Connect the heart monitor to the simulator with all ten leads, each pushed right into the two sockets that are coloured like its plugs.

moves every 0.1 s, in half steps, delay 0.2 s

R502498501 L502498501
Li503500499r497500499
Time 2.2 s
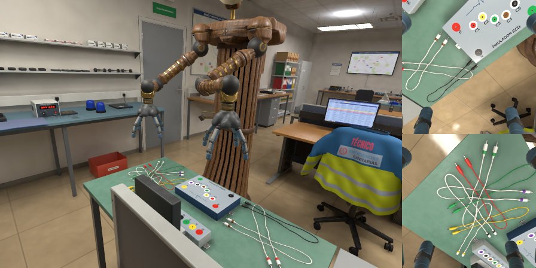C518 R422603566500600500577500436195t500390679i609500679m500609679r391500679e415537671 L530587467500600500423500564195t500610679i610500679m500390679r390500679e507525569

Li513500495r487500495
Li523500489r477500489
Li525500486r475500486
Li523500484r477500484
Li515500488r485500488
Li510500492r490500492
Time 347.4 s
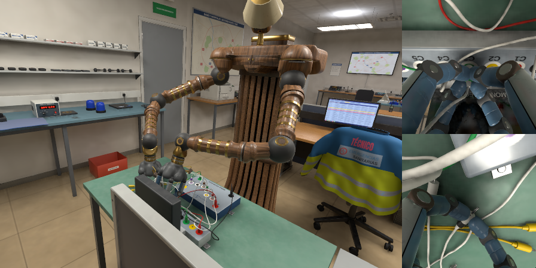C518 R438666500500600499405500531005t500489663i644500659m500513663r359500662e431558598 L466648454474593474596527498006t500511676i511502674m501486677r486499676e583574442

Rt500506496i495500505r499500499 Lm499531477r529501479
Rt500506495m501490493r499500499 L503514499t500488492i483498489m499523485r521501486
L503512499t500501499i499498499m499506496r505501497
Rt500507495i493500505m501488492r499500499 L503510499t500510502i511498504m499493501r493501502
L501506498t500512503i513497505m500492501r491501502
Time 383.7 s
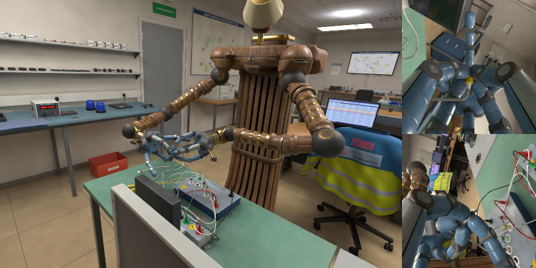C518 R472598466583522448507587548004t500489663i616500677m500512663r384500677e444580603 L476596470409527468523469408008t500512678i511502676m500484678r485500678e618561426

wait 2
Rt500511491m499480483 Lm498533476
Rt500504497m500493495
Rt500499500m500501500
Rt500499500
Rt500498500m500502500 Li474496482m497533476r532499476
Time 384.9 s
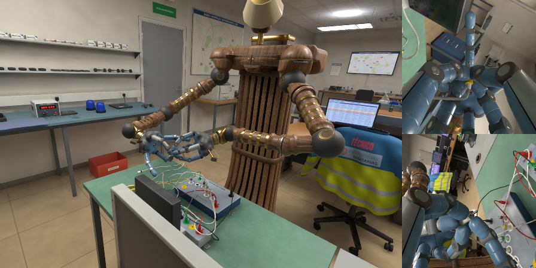C518 R472598466583522449507587548013t500484662i618500676m500516663r382500676e444580603 L476596470409527468523469408006t500511677i510502676m500485677r486501677e618561426

Rt500498500r487500491
Rt500502500i509500493r490500492 Lt499479486m496533475r533498476
Rt500504500
hold
R501498503i501500499r498500498
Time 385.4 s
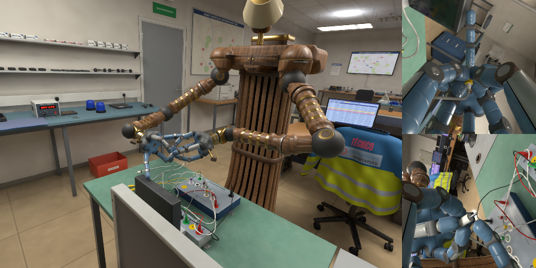C518 R472598466583522449507587548026t500476663i643500660m500522663r357500660e444580603 L476596470409527468523469408006t500511677i510501676m500485677r486500677e618561426

R497496505i501500499
R488494509 Lt499480486i475495483r533498475
R476492519
R464490524 L502500501
R458486527 L501506498508494498500
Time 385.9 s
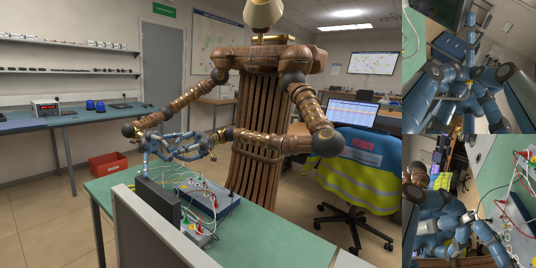C518 R470597468583522449507587548024t500478663i646500658m500522663r355500658e443579604 L476596470409527468523469408006t500511677i510501676m500485677r486500677e618561426

R455486533e485480510 L500512496516486495500t499480486i476494483m495534474r534498474
R449492540506498510500t500503498i498500502m500497498r502500502 L499516493521480495500
R444500549511498522500t500501500i500499500m500498500r499500500 L499518490522476494500t499480487m495533475
R446514557514496528500t500502499i499500501m500497499r501500501 L498518487524474493500t499480486
R450530566517496532500t500499501i500500499m500500501r499500499 L499520486524476493500t499480487i477494484
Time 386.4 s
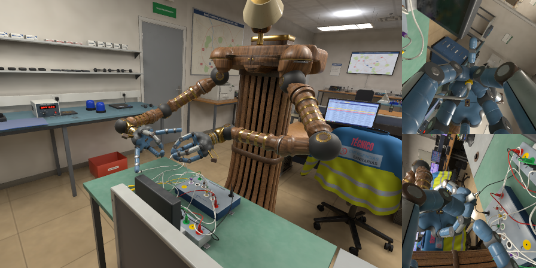C518 R457595477582527449502586550022t500480662i646500658m500521662r355500658e438573610 L475599468414534462532479408006t500511677i510501676m500485677r486500677e615567430

R454540568519496533500i501500499e473450538 L500520487524476493500t499481487
R456542569519496533500i502500498r496500497e476450537 L500520487524476493500t499481487
R456544569519496533500i503500497e481456535 L499520486524474493500t499481487
R457544567519496533500i504500496r498500498e485460533 L498520483524474493500t499481487
R457544567519496533500e487460532 L498520483524476493500t499481487
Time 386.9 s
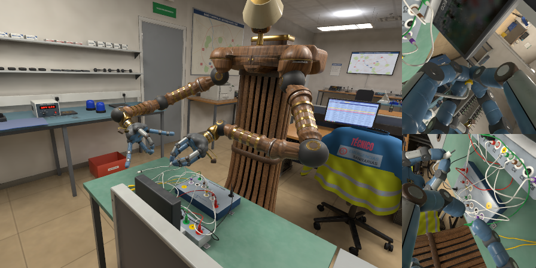C518 R443606495571557458477575563021t500479663i643500660m500520663r355500659e432561622 L475605464427550454552498415006t500511677i510501676m500485677r486501677e610576436

R458544568519496533500e488460530 L499520481524476493500t498481487m495534475
R459544567519496533500e491462529 L499520481524476493500t498481487i478494485
R459544567519496533500e492464527 L498522483524476493500t498483489i481494487m495531477r531497477
R458546568519496533500e494466528 L499522481524476493500t498487492i486493492m495526482r527497482
R459546567519496533500e495468527 L500522484524476493500t498488493i488493493m495525483r526497482
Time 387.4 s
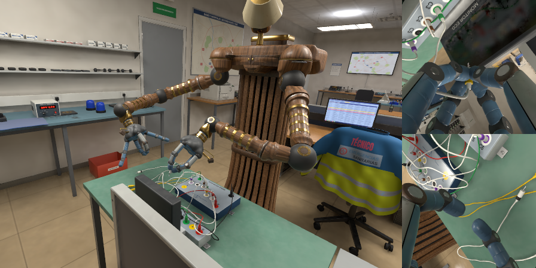C518 R429620514551581471456553572022t500479663i643500660m500520663r354500658e430551633 L474612459442566452571512430006t500511677i510501676m499485677r486501677e604583442

R459544567519498533500e495470522 L498522483523474495500t498488493m495528481r527497482
R459546567519498533500e496472520 L498524483523476495500t498488492m495529480
R459548567516496534500e498478517 L498526483524476493500t498488492i487494492r527496481
R464552562517496532500e500484513 L500526484524476493500t498485491i484495490m496532477r530496479
R469562554519498533500e498494499 L500526484524476493500t498488493i487495493m496529480r527495482
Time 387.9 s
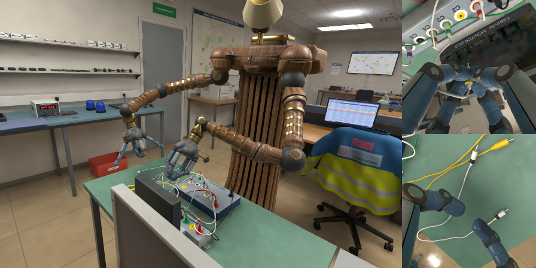C518 R416634533524596487442525577022t500479663i643500660m500520663r354500658e429544641 L473620454457580458585521452007t500511678i511500677m499485678r486501677e598588448

R477570542517498532500e498506487 L497526485524476493500t498488493
R487568525511498522500e500516484 L498528483524476493500t498488492r527495481
R496558512506498510500e502524483 L498528483523476495500t498488492
R503534504e501518485 L499528486523476495500t498486490i484495489m496532476r530495478
R504510502 L499530488523478495500t498487492i486495491m496531478r529495480
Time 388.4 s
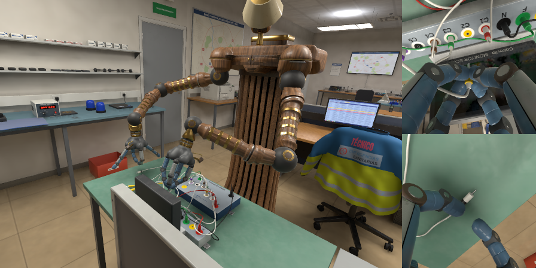C518 R408652545501600500437501577022t500479663i643500660m500520663r354500658e430546641 L473628450472591470595522479007t500511678i511500677m499485678r486501677e591590452

L500538491519482494500t498485491i482495489m496534475r532495477
L500544491514486496500t498486492i484495490m496532476r530494478
L501546494508492498500t498489493i488495493m496529479r527494481
L503542499t498489493m496528480
L504526500t498489493m496529479
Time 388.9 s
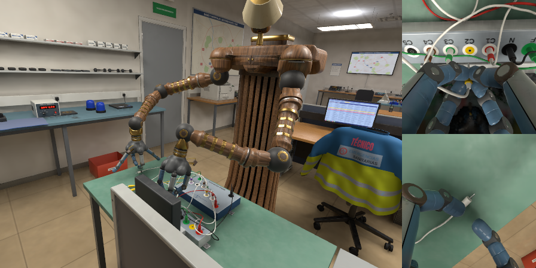C518 R408655545500600500436500577022t500479663i643500660m500520663r354500658e430546640 L472639448481597483598519499006t500511678i511500677m499485677r486501677e588592455

L504506500499500502500t498489493m496530479
Lt498489494r527493481
Lt498489494
Lt498489493m496530478
Lt497489493
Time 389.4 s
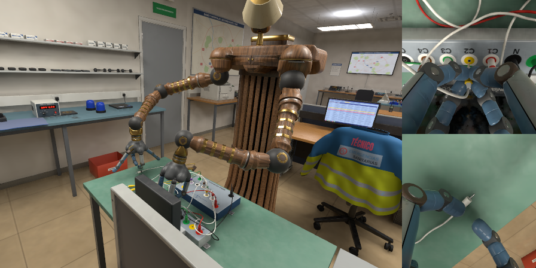C518 R408655545500600500436500577022t500479663i643500660m500520663r354500658e430546640 L472644448481597483598519500007t500511678i511500677m499485678r486501677e589594457

R503508499 L504500502496500503500t497489493
R504524497499502502500 L505504503488498505500t497489493r528493480
R505534496 L504508505486498504500t497489493
R504538497500502500500 L504508502t497488493i487496492m496531477r529493479
R503536499e504520484 L503508499t497489493i488496493m496530478r528492480e501498498
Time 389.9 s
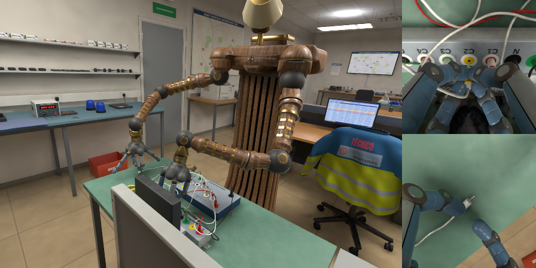C518 R408659545500600500437500578022t500479663i643500660m500520663r354500658e431550639 L472644448479595478598521500006t500511678i511500677m499485678r486501677e590595458

R503528499e502514488 L503508499t497490493e499496497
R502514501t500505500i503500497m500495500e502508492 L503508499t497490493m496530479e500498500
L504510500t497490494e499502502
R502498501t500505500 L504514500t497487492i485495490m496533475r531492477e500504504
Rt500505500m500495500 L503520499t497485491i482496488m496535473r533493475e500504504
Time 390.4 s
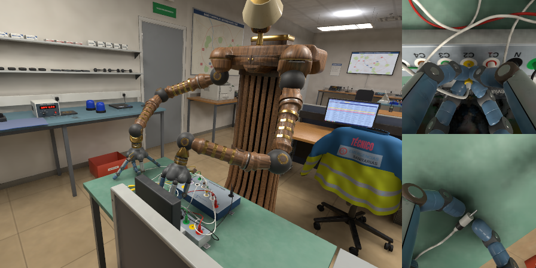C518 R408666545500600500437500578018t500481663i643500661m500519663r354500658e432553637 L472647448479595476598522499007t500511677i511500677m499485677r486501677e591595458

Rt500505500m500495500 L503520499t497483489i479496486m496537471r535493473e498502504
Rt500505500m500495500 L502522501500500500500t497483489m496535473r532492476e500504504
Rt500503497m500495496r501500501 L502522501t497484489
Rt500508492i500500499m500487488r506500505 Lt500479485i471500478m501532477r531499477
Rt500513487i497500503m500479480r507500506 Lt500479486
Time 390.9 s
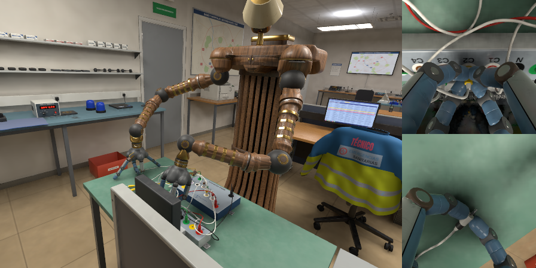C518 R408666545500600500437500578007t500487664i642500661m500514664r354500658e432553637 L473649448478595476597522499006t500511677i511500676m499485677r486500677e591596459

Rt500514487i493500505m501478480r508500506
Rt500514490i494500505m501480484r508500506
Rt500511492i494500505m501483488r508500506
Rt500508494i492500505m501487491r508500506
Rt500506496i497500502m501490494r508500506
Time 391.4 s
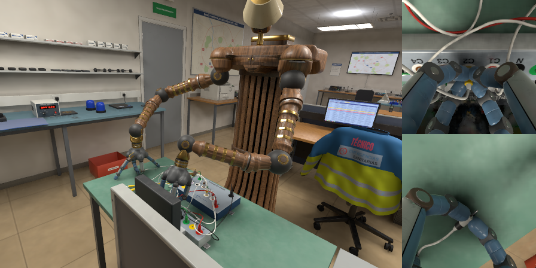C518 R408666545500600500437500578004t500488662i637500665m499513661r360500662e431553637 L473649448478595476597522499005t500510677i510501676m499485677r486501677e591596459

Rt500504497i500500499m500494496 Lt500489493i485500490m500517490r517499490
Rt500502498i504500497m500496497 L503512499t500499500i499500500m500501500r501500500
Rt500503498i506500496m500495497r505500504 L503510499t500501500i501500500m500499500r499500500
Rm500494496r504500503 L501508498t500502500i502500500m500499500r499500500
Ri505500496m500495497r503500502 L501504498t500503500i502500500m500499499r499500499
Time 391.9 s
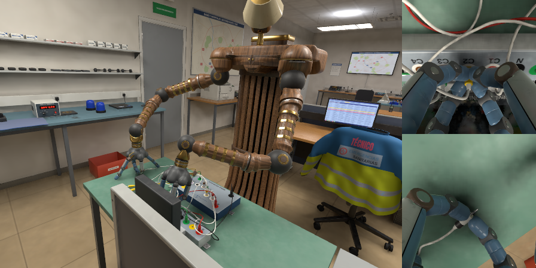C518 R408666545500600500437500578005t500488662i634500667m500513662r362500664e431553637 L473650448478595476598522499008t500511677i511500676m499483678r485501678e591596459

Rr502500501 L501496498t500503500i503500500m500498499r498500499
Lt500509501i508500501m500494500r493499500
Lt500510501i510500502m500494501r493499501
Lt500507501m501496501r495499501
L504498502t500505502i504500502m501499501r499499502
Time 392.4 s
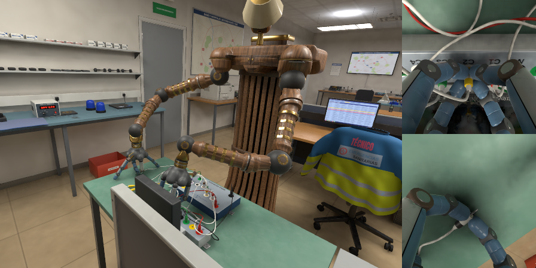C518 R408666545500600501437500578005t500488662i640500663m500513662r362500663e431553637 L472650448479595476598522499018t500517677i517500676m499479677r480501677e591596459

Rr501500501
R503490499 Lt500500501i498500499m500503499r502500499
R503468499 L503498499t500496498i493500497m500508496r507500496
R503442499498500499500e493472510 L502486501t500495498i492500496m500509496r508500496
R505420496497500494500t500504497m500494496r502500501e491462513 L504470502t500502501i502500502m500498502r498500502
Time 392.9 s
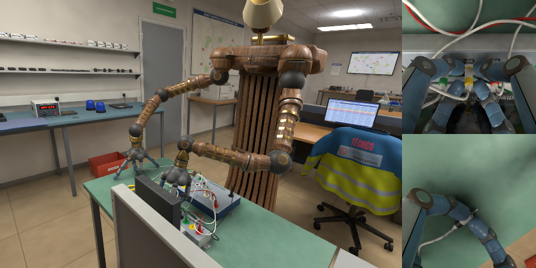C518 R408665544500600500437500578005t500488662i640500663m500513662r362500664e431552638 L473650448479595476598522499023t500521678i522500678m500478678r478500678e591596459

R505406491493500487500e491462513 L503448504504500497500t500510502i511500503m500488503r489500503
R506398485491502484500t500505497i499500501m500492495r503500502e493468512 L502428505508500493500t500514502i515500503m500484503r485500503
R507396479491502479500e493470505 L500416509517500486500m500489501r489500501
R510398473490500476500t500506496i498500501m500491494r503500502e491472495 L499410511522500480500
R511398467490500476500t500507495m500489492r503500502e491476491 L497406519526500478500t500501500e428430470
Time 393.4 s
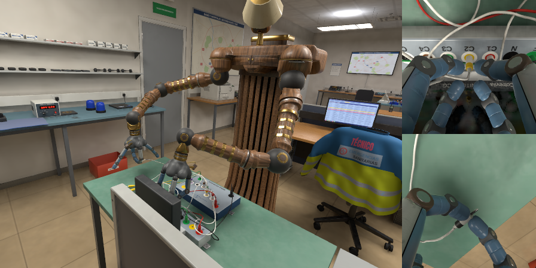C518 R409641542509599495439510578005t500488663i640500663m500513663r365500666e429541643 L473637449482596480598518500038t500529679i528501679m500472679r472500679e586590454

R513400464489502478500e491482484 L497406530526500478500e431414460
R515402460487502477500t500508494i495500503m500488491r503500502e491484479 L501428532518502483500t500498499i498500499m500503499r503500499e450420462
R517400457488502475500i492500505m500487491r503500502e489484474 L504462522508504493500t500493497i490500496m500511495r511500495e478450474
R518400458490500476500i492500505m500486490r503500502e489486469 L506490519504506502500t500499500i499500500m500502499r502500499e499478486
R518402458489500478500t500509493i494500504m500485489r503500502e489488469 L506498522502508505500t500494498i491500496m500509496r509500496e507490488
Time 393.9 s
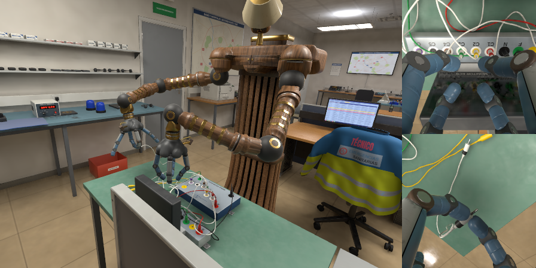C518 R412614532529594484443530577004t500489663i635500666m500513663r368500668e427535641 L472616456499600498600501501042t500531678i531500678m500469679r469500679e574573445

R517402459489502478500e489488469 L506498526499512506500t500489495i485500492m500515492r515500492e509488487
R515402465490502476500t500510492i497500502m500484488r503500502e491488470 L506496531498514508500t500501500i501500500m500498501r498500501e511484483
R514400469487500477500i497500502m500483487r503500502e491488470 L507496533497514510500t500498500i497500500m500502500r502500500e513486484
R513398473487500477500t500511491i497500502m500483486r504500502e492488473 L508498536497514510500t500508505i512500507m500488507r488500507e513500493
R511396479489502478500e492486473 L509498539499516511500t500504503e513510500
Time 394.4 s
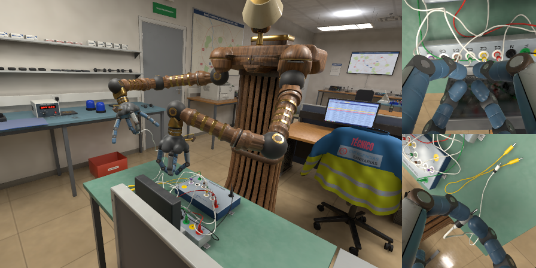C518 R417587522547585475452548574004t500488663i628500671m500512663r372500671e425530635 L473615463493600497599507491023t500523675i520500673m500481674r481500674e577570441

R510396482490502476500t500512490i497500502m500481484r503500502e492484473 L508496541499518511500
R509396487488500475500e495488477 L509496541498518512500
R507394490487500477500t500513489i496500502m500480483r503500502e495488479 L508498543498518512500
R506392494489502478500e494482478 L509498546496518512500
R504394497490502476500t500514489i497500501m501479482r504500502e494482478 L510498549495520513500
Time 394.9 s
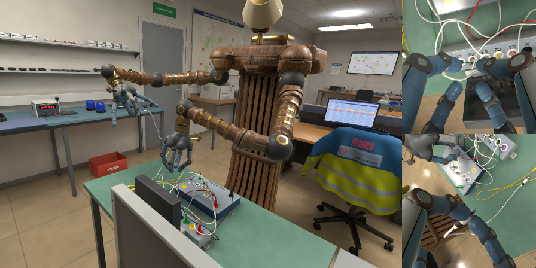C518 R419559516563570467464564568004t500488663i624500673m500512663r376500673e423525631 L474615474482598496595517475037t500529679i529500679m500472679r472500679e582573441

R505394498488500475500t500514488i497500501m501478481e495484479 L509496550497522514500
R505394498487500477500t500515487i497500501m500477480r504500502 L509496550497522514500
R505394498489500478500 L509496550496522516500
R507394499489500478500i497500501m500477479r503500501 L510498553496522516500
R507394499487502477500e495486479 L509498555496522516500
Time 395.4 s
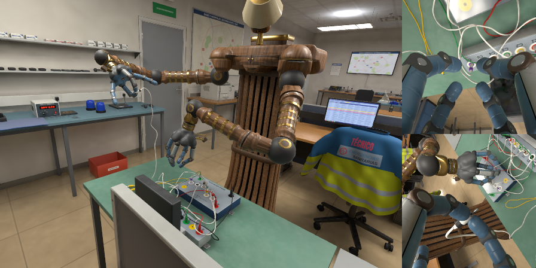C518 R420530516575553460479576561004t500489663i619500675m500512663r381500675e422520628 L475614487469595497586527456037t500529679i529500679m500472679r472500679e586577443

R505394498488502475500i498500501r502500501e495480477 L508500557496524516500
R505394498490500476500 L505502557494524515500e511522513
R508394498489500478500 L503506558494524515500e510526519
R508396498489502478500 L496512557495526518500e512524516
R508396498489502478500e496508461 L489516553495526518500e509512505
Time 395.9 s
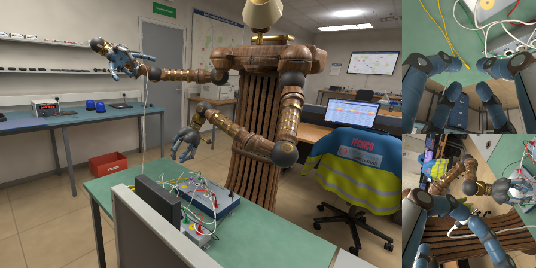C518 R421501515583533455495584554004t500489663i616500676m500512663r384500677e422514625 L476614503455589501569535437037t500529679i529500679m500472679r472500679e590582446

R505406498491500484500e496506457 L484522550496526516500e507514508
R504424497496500491500 L480526541496524516500e508514511
R504446497 L483522527498518512500e508510507
R507472499 L494510511e504504500
L502502501501502503500
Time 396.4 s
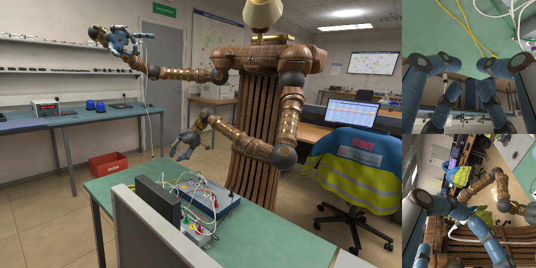C518 R422476515586520453507587548004t500489663i616500676m500512663r384500677e421510619 L471620516443582508547541422037t500529679i529500679m500472679r472500679e591586448

L503498499
hold
hold
hold
L503498499
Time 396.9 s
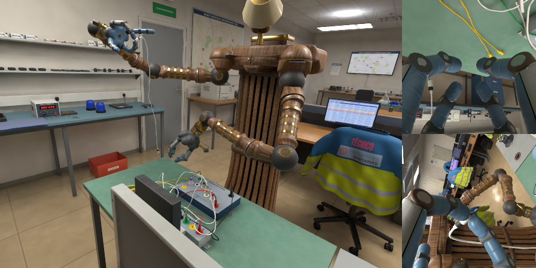C518 R422475515586519453507588548004t500489663i616500676m500512663r384500677e421510619 L470621517442581510545541421037t500529679i529500679m500472679r472500679e592586448

R507498499
hold
hold
hold
hold
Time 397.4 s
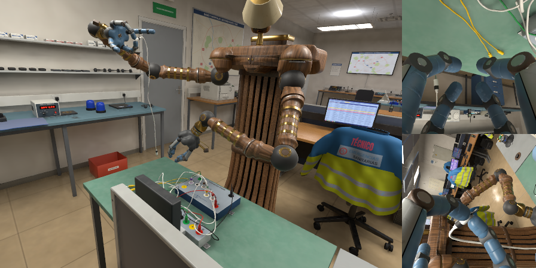C518 R422475515586519453507588548004t500489663i616500676m500512663r384500677e421510619 L470621517442581510545542421037t500529679i529500679m500472679r472500679e592586448

hold
hold
hold
hold
hold
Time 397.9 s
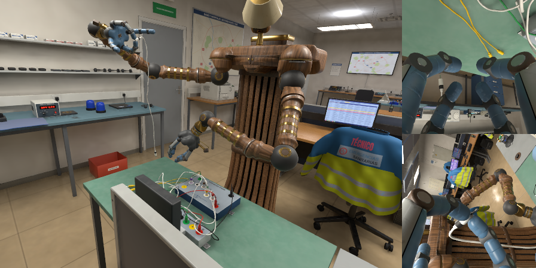C518 R422475515586519453507588548004t500489663i616500676m500512663r384500677e421510619 L470621517442581510545542421037t500529679i529500679m500472679r472500679e592586448

hold
hold
hold
hold
hold
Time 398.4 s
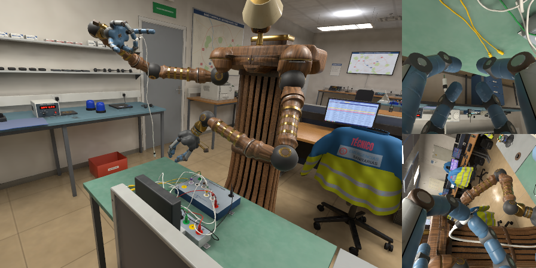C518 R422475515586519453507588548004t500489663i616500676m500512663r384500677e421510619 L470621517442581510545542421037t500529679i529500679m500472679r472500679e592586448

hold
hold
hold
hold
hold
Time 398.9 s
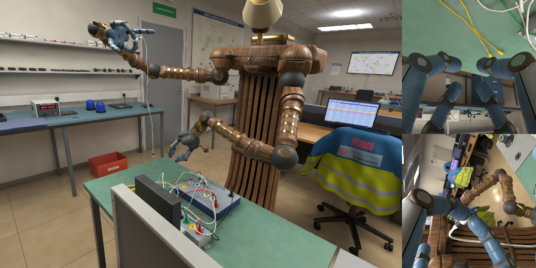C518 R422475515586519453507588548004t500489663i616500676m500512663r384500677e421510619 L470621517442581510545542421037t500529679i529500679m500472679r472500679e592586448

hold
hold
hold
hold
hold
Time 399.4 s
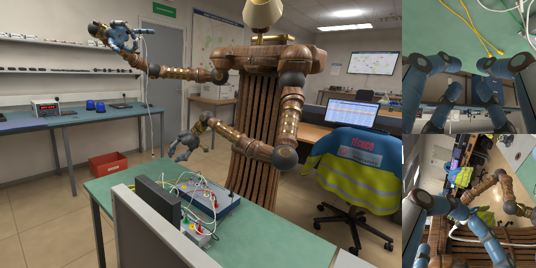C518 R422475515586519453507588548004t500489663i616500676m500512663r384500677e421510619 L470621517442581510545542421037t500529679i529500679m500472679r472500679e592586448

hold
hold
hold
hold
hold
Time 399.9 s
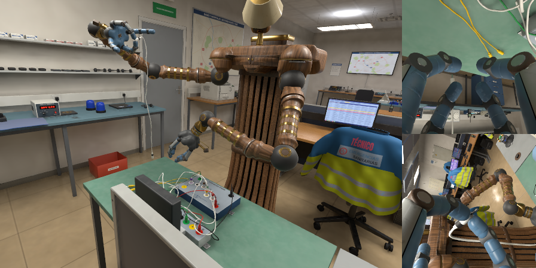C518 R422475515586519453507588548004t500489663i616500676m500512663r384500677e421510619 L470621517442581510545542421037t500529679i529500679m500472679r472500679e592586448

hold
hold
hold
hold
hold
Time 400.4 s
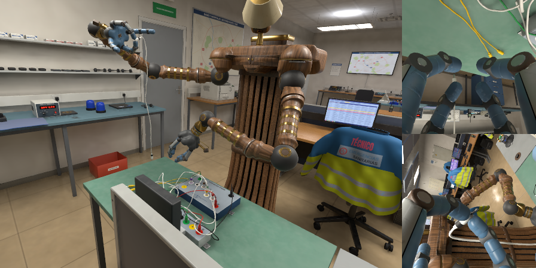C518 R422475515586519453507588548004t500489663i616500676m500512663r384500677e421510619 L470621517442581510545542421037t500529679i529500679m500472679r472500679e592586448

hold
hold
hold
hold
hold
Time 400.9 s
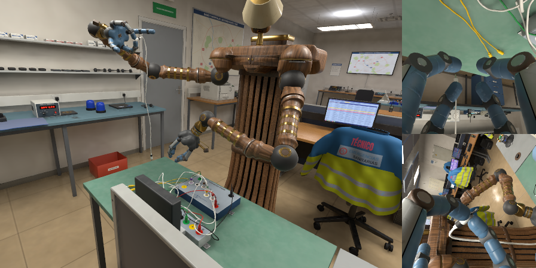C518 R422475515586519453507588548004t500489663i616500676m500512663r384500677e421510619 L470621517442581510545542421037t500529679i529500679m500472679r472500679e592586448

hold
hold
hold
hold
hold
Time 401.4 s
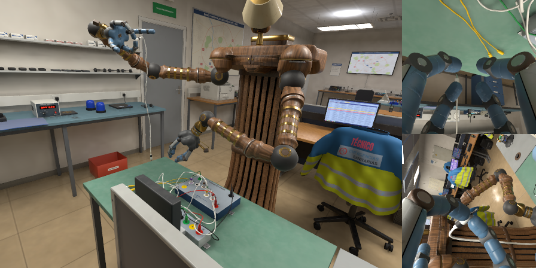C518 R422475515586519453507588548004t500489663i616500676m500512663r384500677e421510619 L470621517442581510545542421037t500529679i529500679m500472679r472500679e592586448

hold
hold
hold
hold
hold
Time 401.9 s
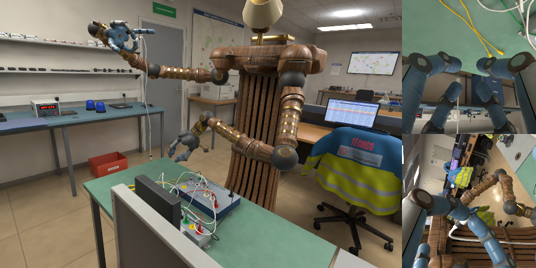C518 R422475515586519453507588548004t500489663i616500676m500512663r384500677e421510619 L470621517442581510545542421037t500529679i529500679m500472679r472500679e592586448

hold
hold
hold
hold
hold
hold
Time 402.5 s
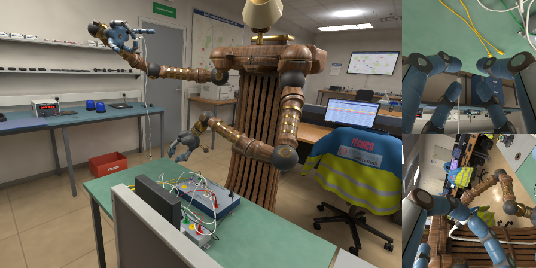C518 R422475515586519453507588548004t500489663i616500676m500512663r384500677e421510619 L470621517442581510545542421037t500529679i529500679m500472679r472500679e592586448

hold
hold
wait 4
L493504517500490500500t500502500i502500500m500498500r498500500
L482510538500478500500
L474516552500472500500m500498500r498500500
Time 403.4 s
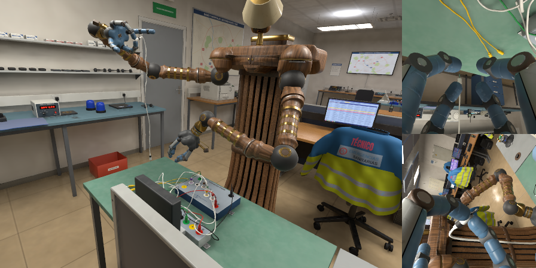C518 R422475514586519453507588548004t500489663i616500676m500512663r384500677e421510619 L469621518442581508547542422038t500529679i529500679m500471679r471500679e590587449

L472518555499470502500
L471518557499468502500
L471516557499468502500
L464514549499468502500e432510568
L458514539499470502500e430500562
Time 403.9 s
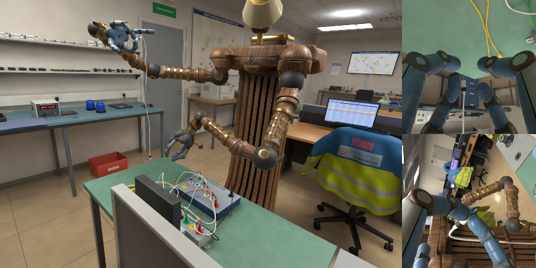C518 R422475515586519453507588548004t500489663i616500676m500512663r384500677e421510619 L461626532442581492567542438041t500531679i531500679m500470679r469500679e574595467

L454510523499472502500e438494551
L458504507499476502500
R504498500 L476498498499486502500
hold
L503498499
